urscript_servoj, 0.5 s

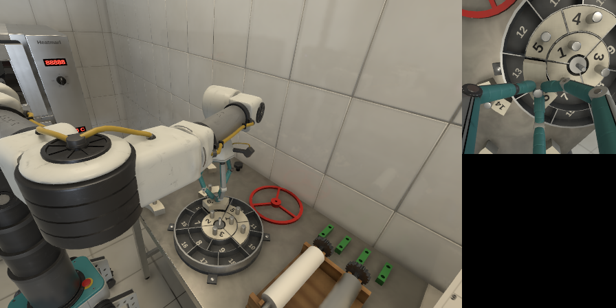R joints 83 89 -82 100 -91 89 13, 407 -493 82, -1 0 -100, -100 3 1, 9, tips 0 -12 198, 8 5 199, -10 6 199. Torso joints 368. Base. Camera 6 -819 543, 70 50 -51, 61 -79 7
servoj([1.4423, 1.5595, -1.4345, 1.7515, -1.5850, 1.5588, 0.2265])
rq_move(242)
set_thumb([0.000, -0.012, 0.198])
set_index([0.008, 0.005, 0.199])
set_middle([-0.010, 0.006, 0.199])
set_torso([0.368])
set_base([0.000, 0.000, 0.0000])

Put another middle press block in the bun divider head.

servoj([1.4281, 1.5493, -1.4429, 1.7361, -1.5851, 1.5494, 0.2256])
rq_move(255)
set_thumb([0.000, -0.002, 0.195])
set_index([-0.005, -0.001, 0.194])
set_middle([0.003, -0.003, 0.193])
